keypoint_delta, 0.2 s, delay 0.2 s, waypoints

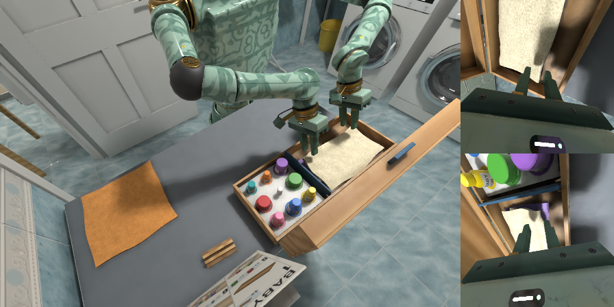R 205 550 401, 22 92 -32, -51 38 77, 28. L 357 554 501, 22 92 -31, -52 38 76, 27. Base. Camera 1422, -7 81 58, 100 8 0

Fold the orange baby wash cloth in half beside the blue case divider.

R494482501500500501500500501 L493476505498503507503500499 B500500500
